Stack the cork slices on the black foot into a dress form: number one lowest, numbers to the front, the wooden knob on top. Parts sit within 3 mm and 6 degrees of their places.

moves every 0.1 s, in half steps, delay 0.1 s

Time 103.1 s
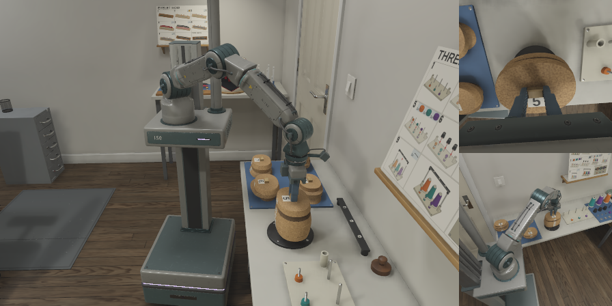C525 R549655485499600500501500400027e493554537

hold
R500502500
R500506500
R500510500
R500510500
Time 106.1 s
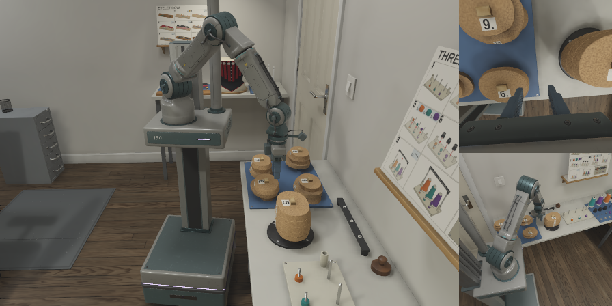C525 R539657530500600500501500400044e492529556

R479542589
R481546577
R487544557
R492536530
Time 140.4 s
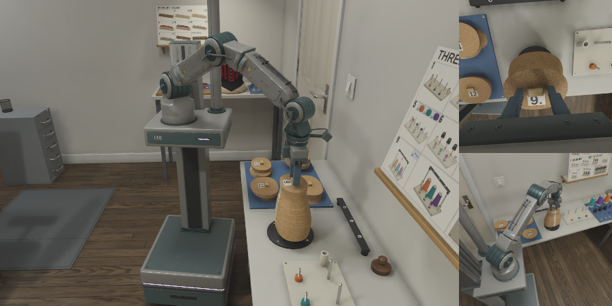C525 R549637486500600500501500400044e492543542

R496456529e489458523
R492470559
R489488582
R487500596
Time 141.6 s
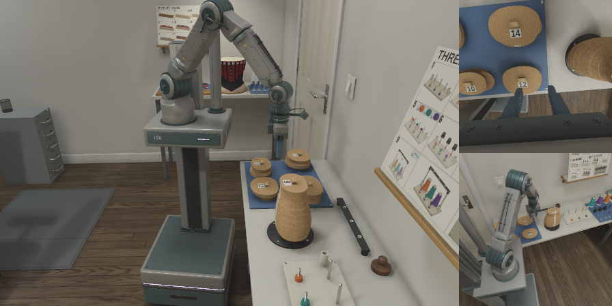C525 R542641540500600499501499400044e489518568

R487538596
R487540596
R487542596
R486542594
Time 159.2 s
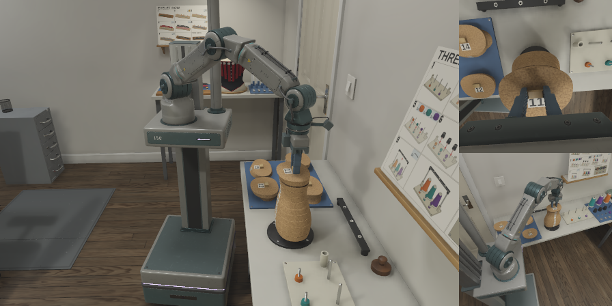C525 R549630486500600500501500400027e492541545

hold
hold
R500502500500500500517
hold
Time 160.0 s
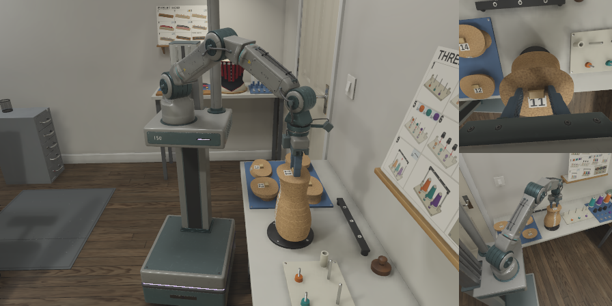C525 R550630486500600500501500400044e492541545

R498466505
R495454513
R490458535
R486472566e486436546
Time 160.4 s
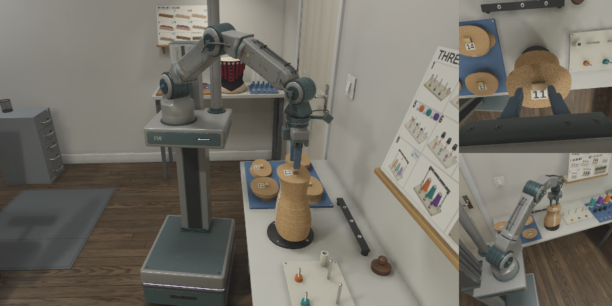C525 R549622489500600500501500400044e490535548

R480488591e484430556
R476500601e480434558
R473512603
R475520602
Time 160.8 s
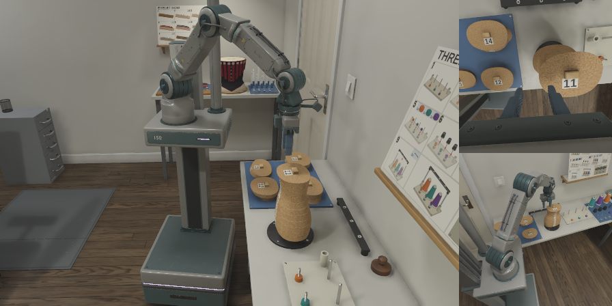C525 R544622510500600500501500400044e486521560

R476530601
R476544597
R479558587
R482570576
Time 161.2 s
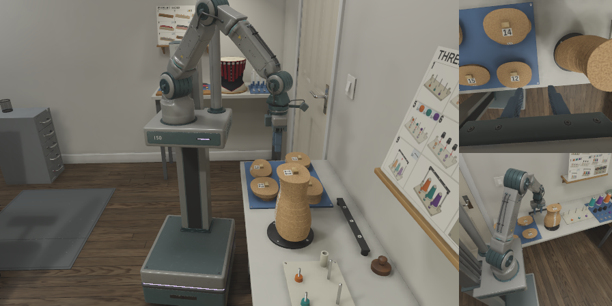C525 R539631530500600500501500400044e485515568

R485582567
R487590557
R489596547
R489600538
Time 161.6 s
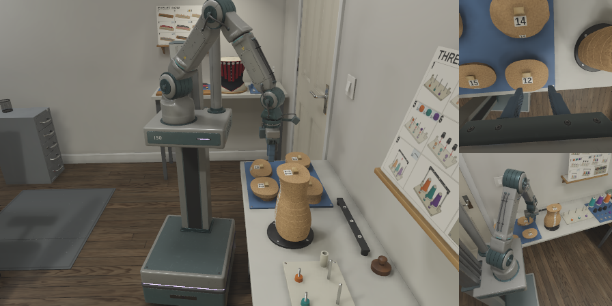C525 R536651543500600500501500400044e493520568

R491598528
R496592520
R497576512
R498552505
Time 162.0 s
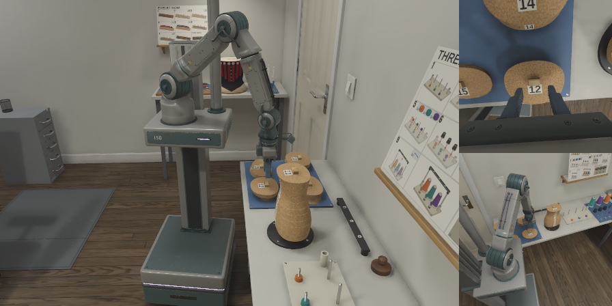C525 R535670548500600500501500400044e503532564

R498526501
R500510500
hold
hold
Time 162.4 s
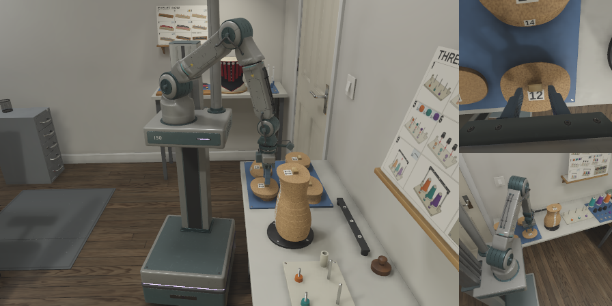C525 R535674548500600500501500400044e505535563

hold
R500504500
R500510500
R500518500
R499522503
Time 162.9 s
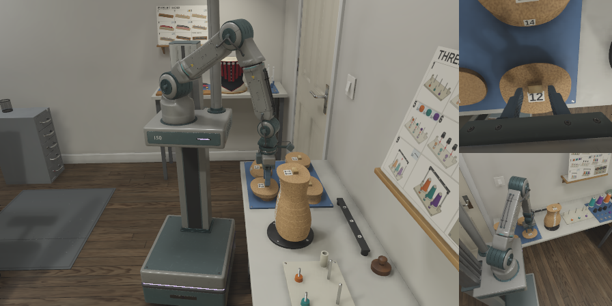C525 R535676548500600500501500400044e506536563

R499518503
R500514500
hold
hold
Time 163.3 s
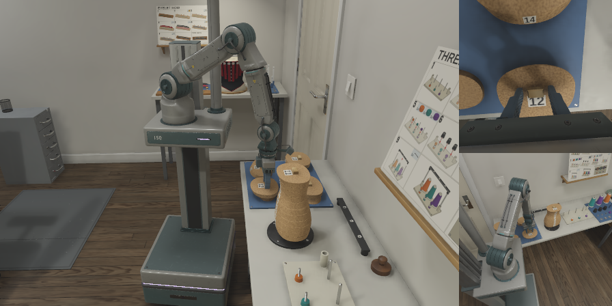C525 R535679548500600500501500400044e507539562

R500498500500500500495
hold
R500500500
hold
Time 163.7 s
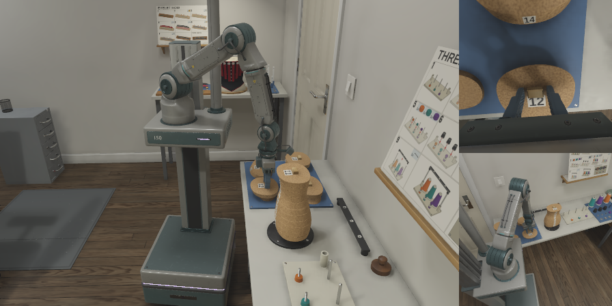C525 R535679548500600500501500400039e507539562

R498500501500500500480
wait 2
R500500500
R500498500
R500488500
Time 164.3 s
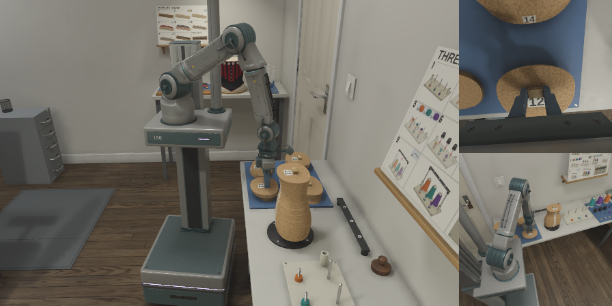C525 R535679548500600500501500400027e507539562

R500472500
R500446500
R499424498
R500406496e456434529
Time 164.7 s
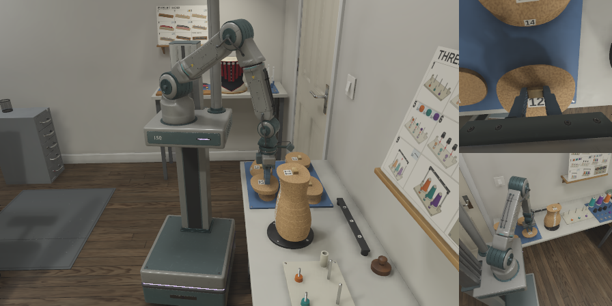C525 R535671548500600500501500400027e502530565

R500398496
R503396492
R503396488
R504396480
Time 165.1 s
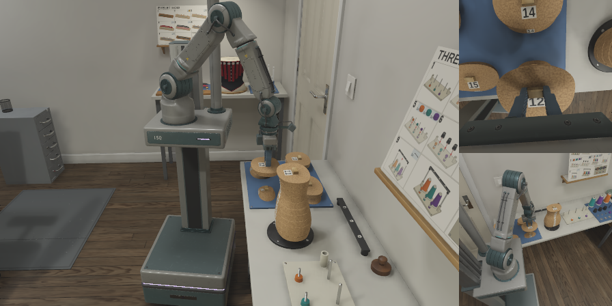C525 R535649546500600500501500400027e491517571

R506398475
R509404463
R512412450
R515426433
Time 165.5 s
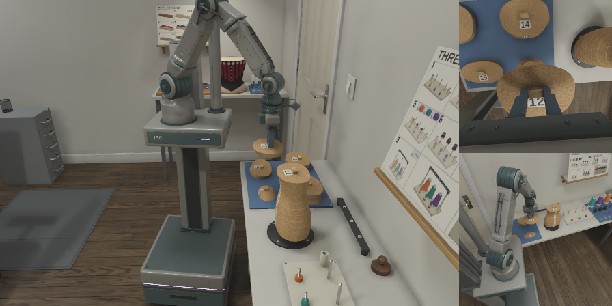C525 R537628540500600500501500400027e481510574

R518440419
R521462407
R524478399
R523490397
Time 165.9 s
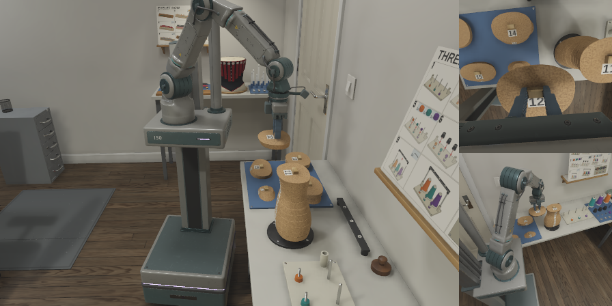C525 R541616522500600501501501400027e482514567

R523496397e529550449
R524502399
R524506401
R519514408
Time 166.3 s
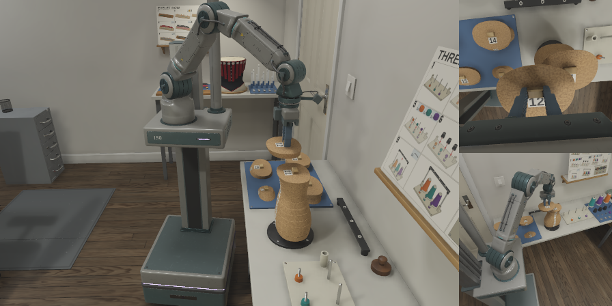C525 R546616500500600501501501400027e488527554

R516522424
R511526453
R506524480
R501512493
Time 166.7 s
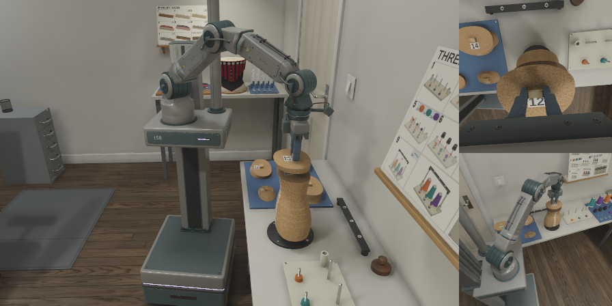C525 R549620486500600501501501400027e492537547

R499504498
R500500500
hold
hold
hold
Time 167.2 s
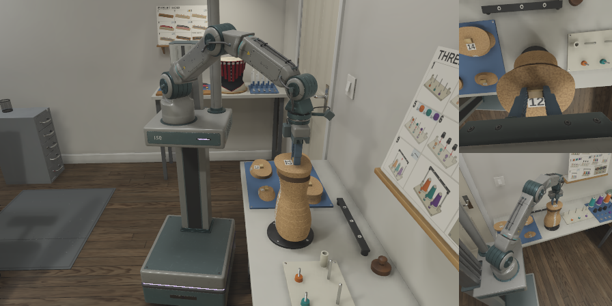C525 R549622486500600500501500400027e492538547

R500502500
R500506500
R500508500
R498510501
R498510501
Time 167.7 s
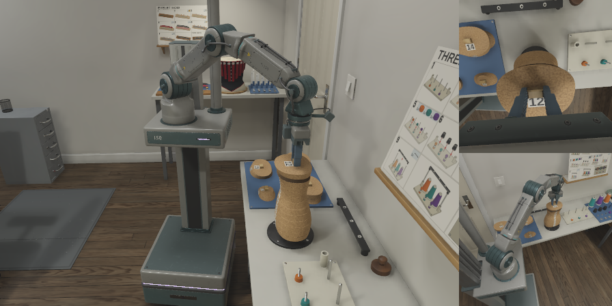C525 R549623486500600500501500400027e492538546

R500510500
R500510500
R500508500
hold
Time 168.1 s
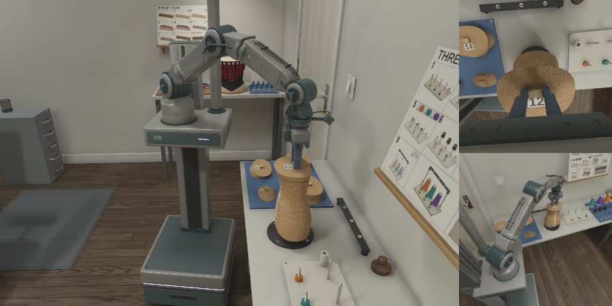C525 R549626486500600500501500400027e492539546

R500502500
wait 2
R498502501500500500517
hold
R500500500
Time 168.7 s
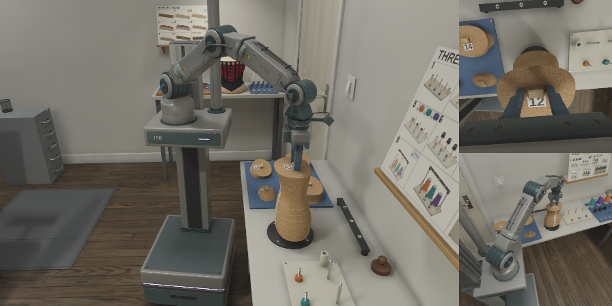C525 R549626486500600500501500400044e492539546

hold
R500492500
R500478500
R500462504
R503450512
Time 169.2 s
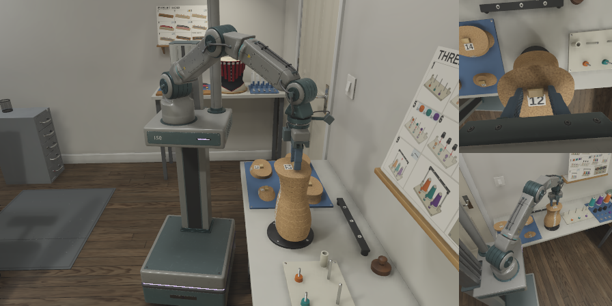C525 R550623486500600500501500400044e492537547

R509454533
R516470563
R521488589
R526498603
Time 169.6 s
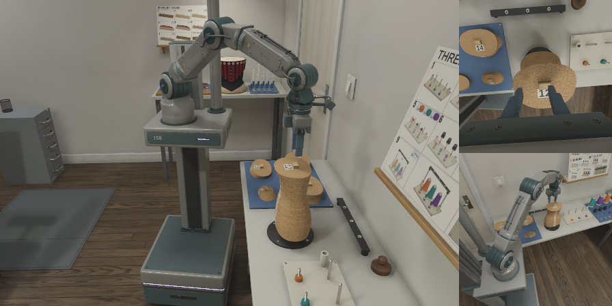C525 R552615495500600500501500400044e491529554

R526506609
R526510609
R526512609
R526516609
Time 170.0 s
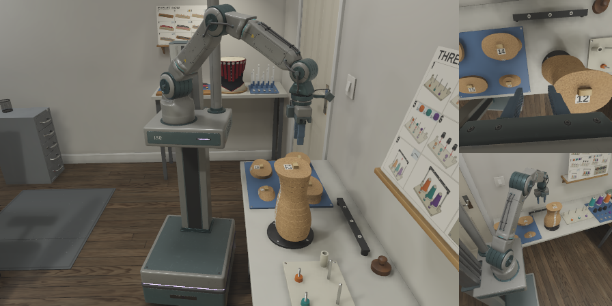C525 R558617519500600500501500400044e492521566

R525520607e515484552
R526526605e520490548
R526532605
R526538603
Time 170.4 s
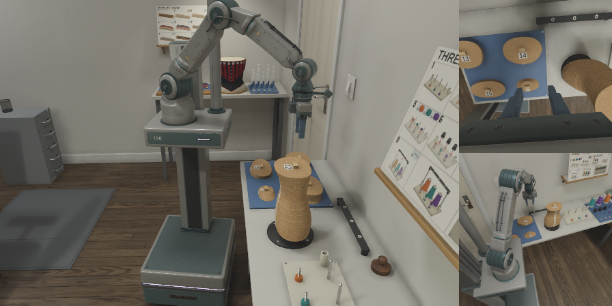C525 R563621542500600500501500400044e496518576

R525544601
R524548599
R522552596
R521556594
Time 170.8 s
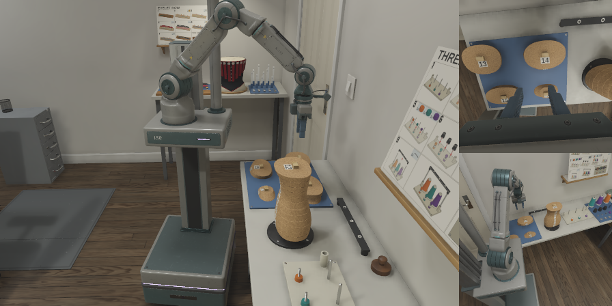C525 R569631563500600500501500400044e502521584

R520560592
R521564589
R521568587
R522570585
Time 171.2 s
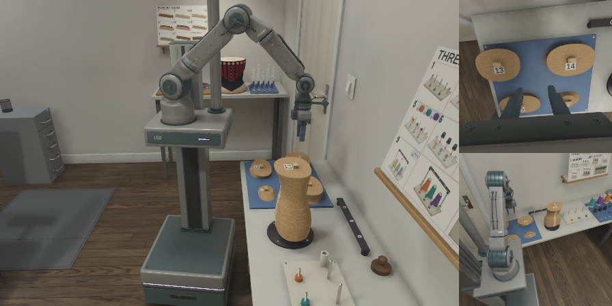C525 R573645583500600500501500400044e511527592

R520572581
R519574579
R517576574
R515574566
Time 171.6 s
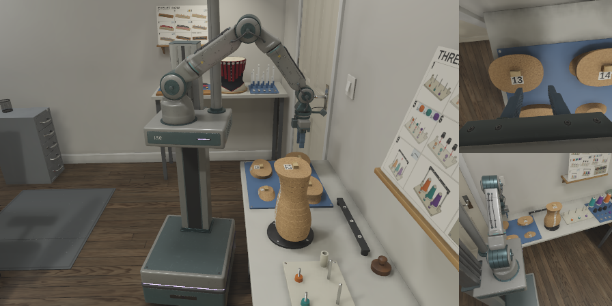C525 R578661601500600500501500400044e521538601

R511562548
R506546528
R503526512
hold
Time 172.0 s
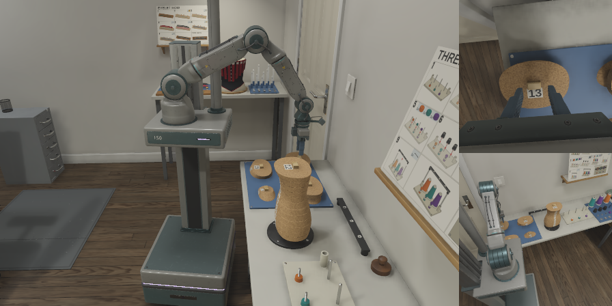C525 R580673609500600500501500400044e526546605

R500500500
hold
hold
R499504498
R497510499
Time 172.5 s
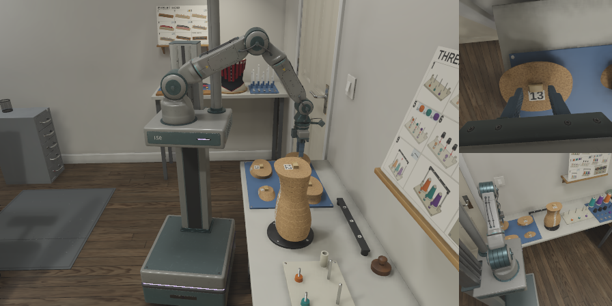C525 R580674610500600500501500400044e526546605

R498518501e506512508
R500524500
R500522500
R499514498
